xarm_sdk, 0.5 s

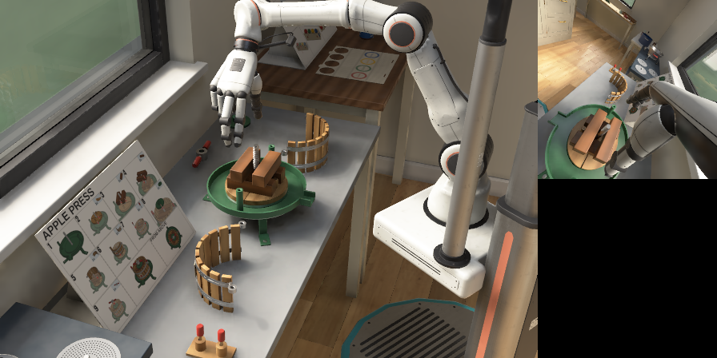R 484 383 266, -6 0 -100, -52 85 3, 136, tips 22 -16 175, 34 147 177, 9 149 178, -15 57 99, -31 54 98. Base. Camera -811 1271 1148, 67 -50 -56, -60 -80 0
arm.set_servo_cartesian([483.5, 382.8, 265.7, 178.3, -3.2, -148.5])
arm.set_gripper_position(850)
arm.move_thumb(21.6, -15.8, 175.2)
arm.move_index(33.9, 147.4, 177.5)
arm.move_middle(8.8, 149.5, 177.9)
arm.move_ring(-14.9, 56.9, 99.0)
arm.move_little(-30.8, 53.5, 97.7)
base.move(0.0, 0.0, 0.0)

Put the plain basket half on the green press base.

arm.set_servo_cartesian([484.8, 378.8, 274.1, 178.2, -2.9, -156.2])
arm.move_thumb(21.6, -12.8, 176.2)
arm.move_index(33.9, 146.2, 177.5)
arm.move_middle(9.0, 146.5, 177.9)
arm.move_ring(-14.0, 56.9, 94.7)
arm.move_little(-29.7, 55.1, 85.2)
base.move(-0.2, 0.1, 0.0)
